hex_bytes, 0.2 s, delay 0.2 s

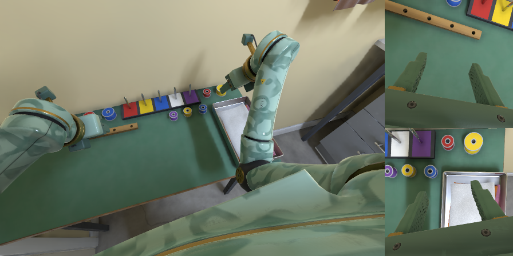R 135 411 433, -24 87 43, 87 0 49, 62. L -279 411 247, -16 87 47, 94 -1 33, 62. Base. Head -20 57. Camera 595, 0 84 54, 100 0 0

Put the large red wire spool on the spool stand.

8008008008008008007088008008008008008006F98709387A3800800
